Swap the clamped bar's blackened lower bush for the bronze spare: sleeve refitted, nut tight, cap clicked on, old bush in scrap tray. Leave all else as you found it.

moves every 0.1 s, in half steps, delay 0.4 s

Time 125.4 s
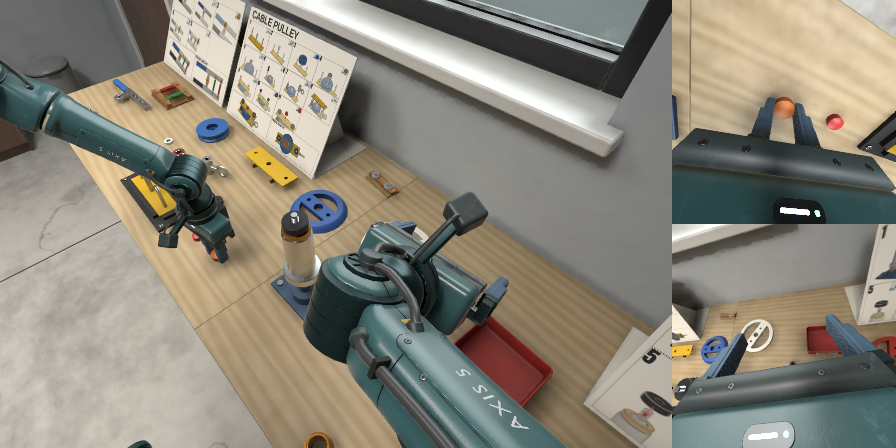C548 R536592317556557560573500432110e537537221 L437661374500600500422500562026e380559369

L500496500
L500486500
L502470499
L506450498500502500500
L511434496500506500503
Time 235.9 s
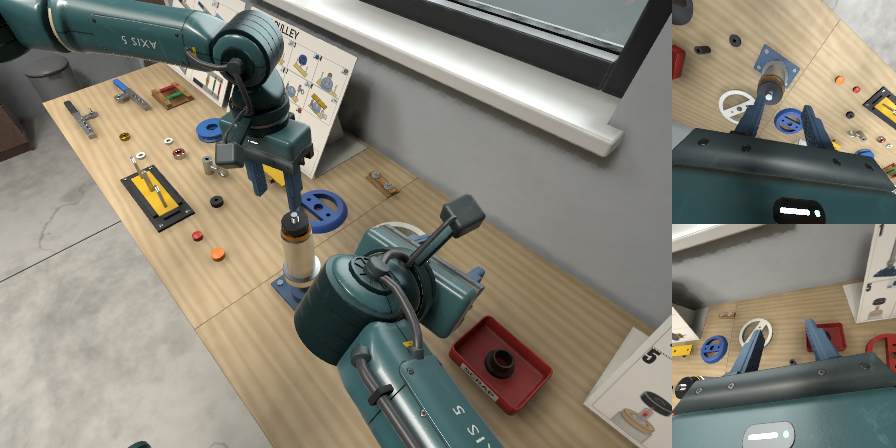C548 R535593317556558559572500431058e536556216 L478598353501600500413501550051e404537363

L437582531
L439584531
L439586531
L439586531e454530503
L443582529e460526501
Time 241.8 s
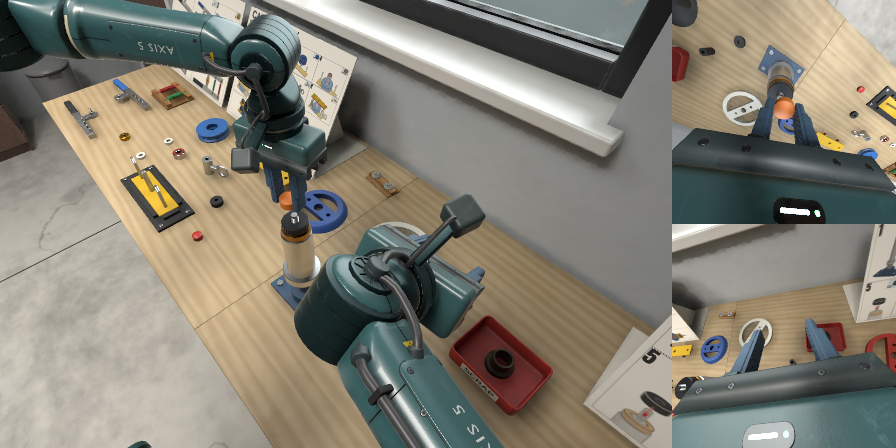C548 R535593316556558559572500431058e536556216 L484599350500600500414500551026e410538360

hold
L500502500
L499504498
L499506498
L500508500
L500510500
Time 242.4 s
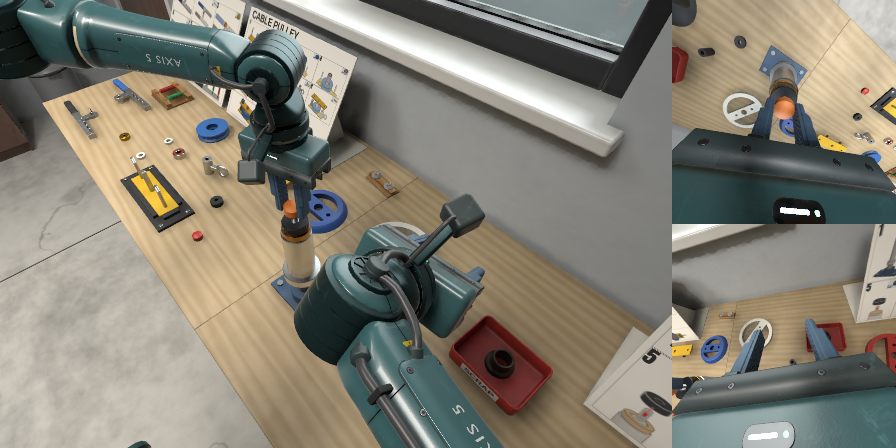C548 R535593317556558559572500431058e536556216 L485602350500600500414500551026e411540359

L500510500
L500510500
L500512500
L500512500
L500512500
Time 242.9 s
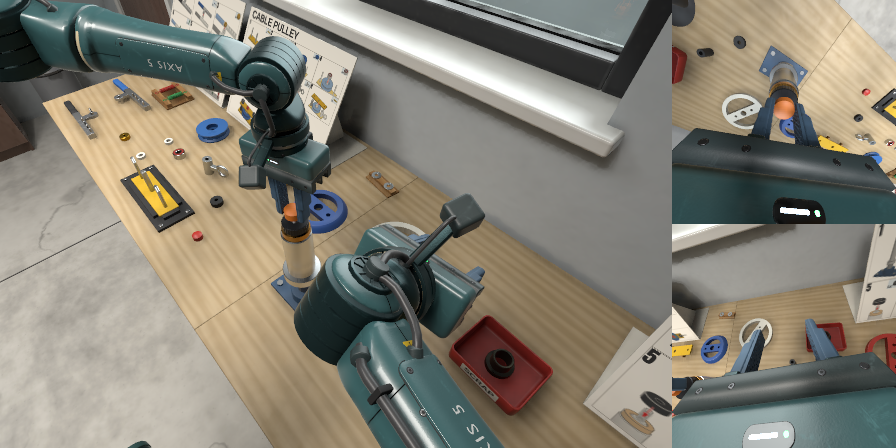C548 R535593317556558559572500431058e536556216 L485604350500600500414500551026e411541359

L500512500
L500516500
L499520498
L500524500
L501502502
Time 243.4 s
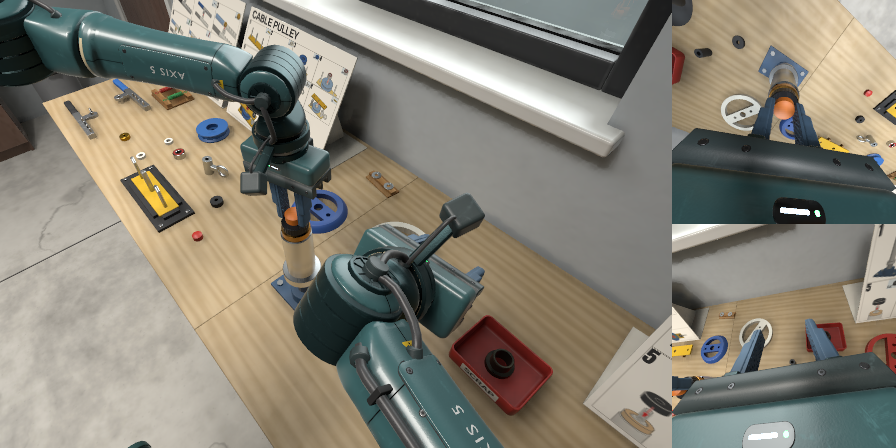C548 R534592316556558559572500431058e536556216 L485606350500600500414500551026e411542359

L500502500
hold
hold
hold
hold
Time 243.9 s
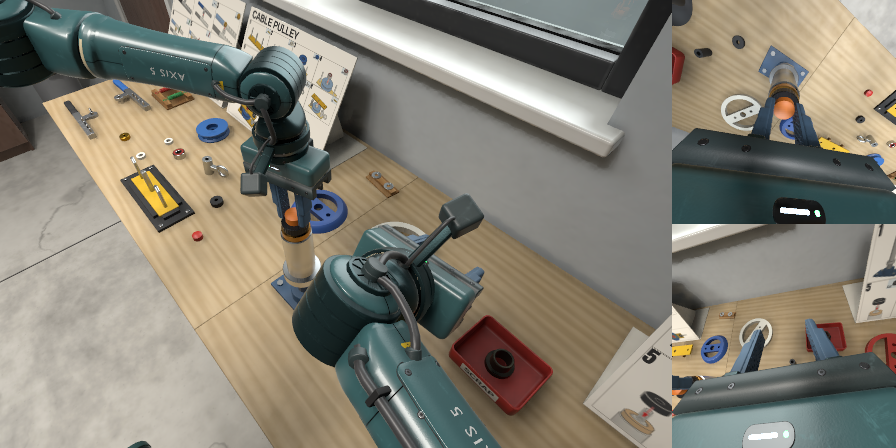C548 R535593316556558559572500431058e536556216 L485606350500600500414500551026e411542359

L500498500
L500496500
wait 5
L500500500
hold
hold
hold
L500500500500500500524
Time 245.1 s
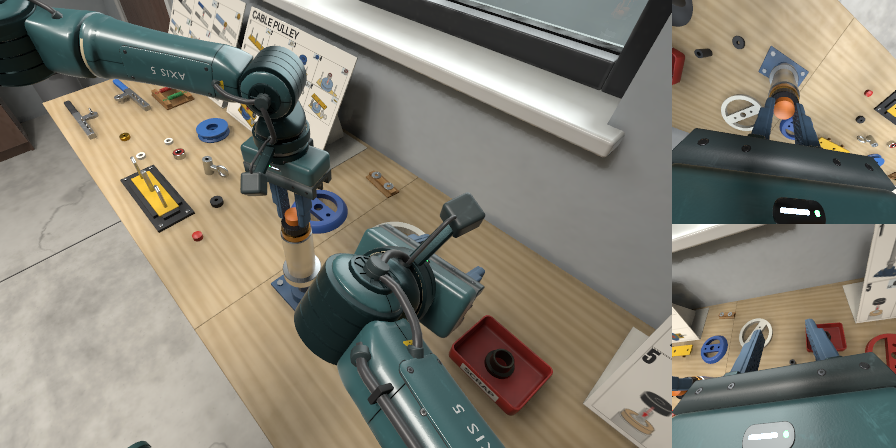C548 R535592317556558559572500431058e536556216 L485606350500600500414500551026e411542359

hold
hold
hold
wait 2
L500496500
L500484500
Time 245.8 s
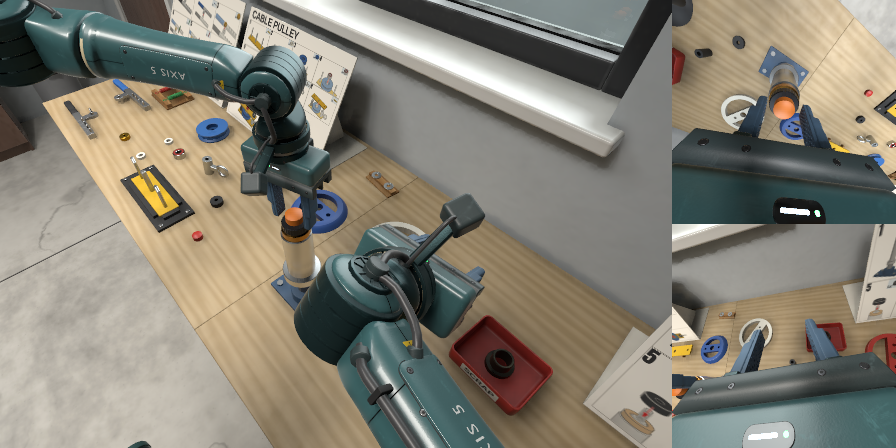C548 R535593317556558559572500431058e536556216 L485606350500600500414500551050e411542359

L499470498
L500454500
L497442497500500500503
L490436491
L480440482500500500509
L467448472
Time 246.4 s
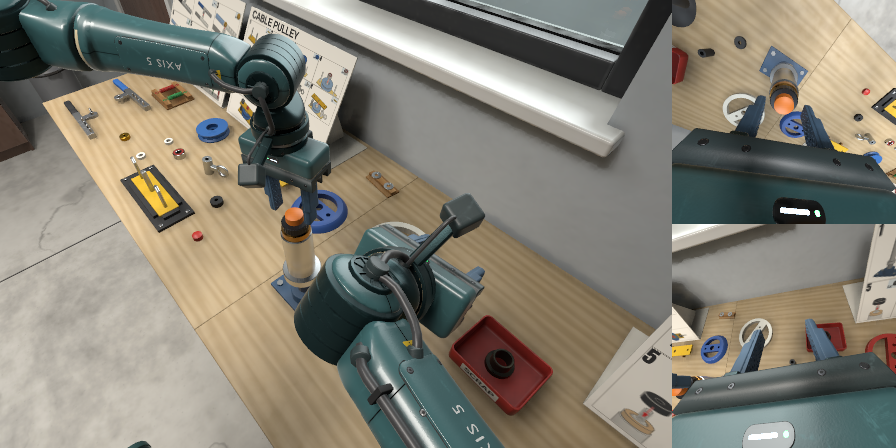C548 R535593317556558559572500431058e536556216 L485602349500600500414500551050e411540359

L458456465498500501507
L455462462
L460468464500500500503
L470480473
L483486485
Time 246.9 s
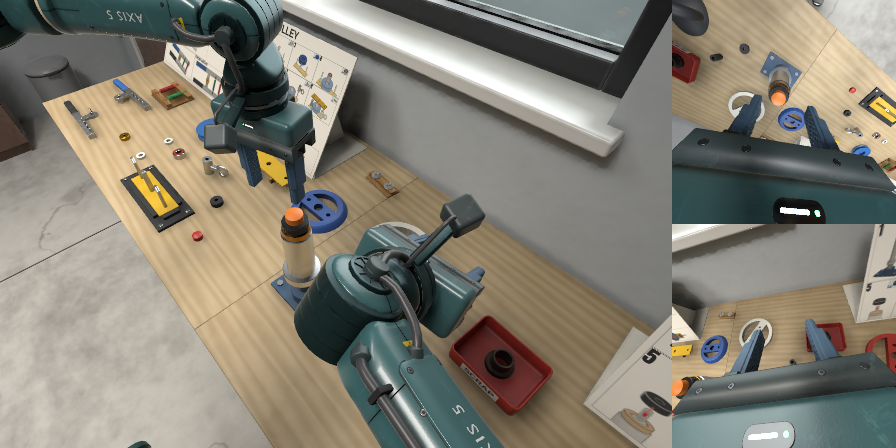C548 R535593317556558559572500431058e536556216 L480587345500600500414500551064e407532361

L493494494
hold
hold
hold
hold
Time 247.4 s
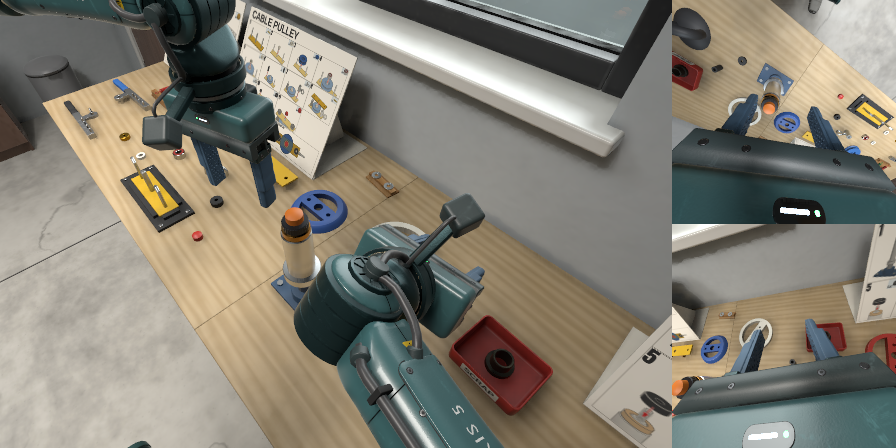C548 R535593317556558559572500431058e536556216 L472581338501600500414500551070e401528363

hold
hold
hold
hold
hold
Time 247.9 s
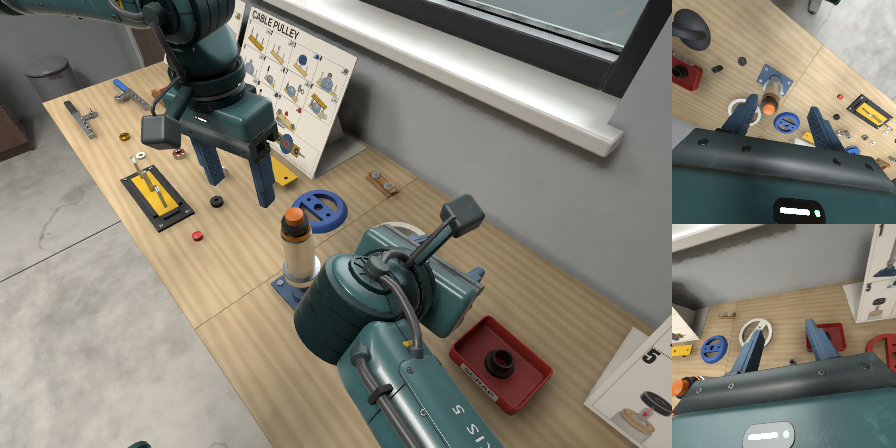C548 R535593317556558559572500431058e536556216 L472581338500600500414500551070e401528363

hold
hold
hold
hold
hold
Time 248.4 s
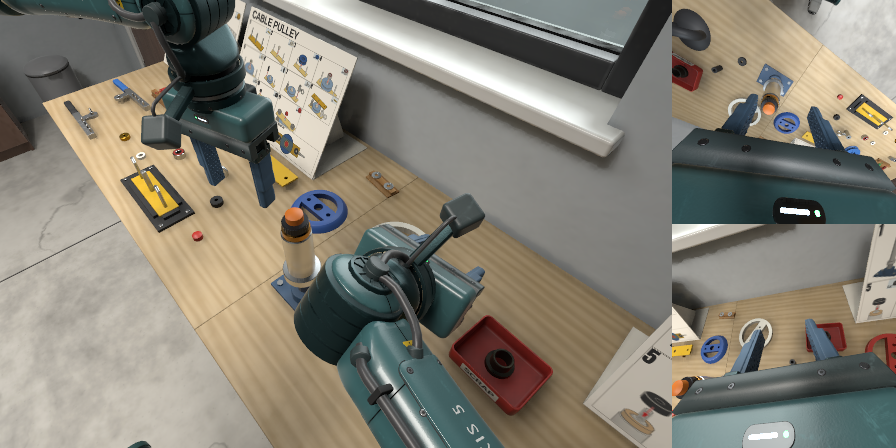C548 R535593317556558559572500431058e536556216 L472581338500600500414500551070e401528363

done
